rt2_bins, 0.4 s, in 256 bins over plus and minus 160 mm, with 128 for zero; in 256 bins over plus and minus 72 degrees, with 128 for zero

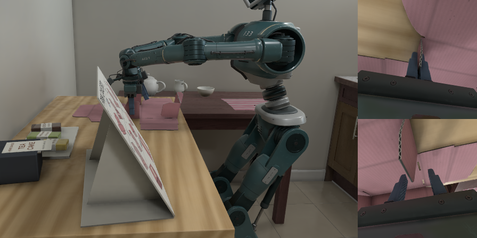R 518 -180 49, -42 2 -91, -3 -100 0, 46. L 581 39 31, -4 0 -100, -3 -100 0, 2. Base. Camera 552 1415 405, -12 -95 -28, -99 11 3

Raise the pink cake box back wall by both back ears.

0 131 129 128 128 128 129 149 123 130 134 128 102 129 255 128 128 128
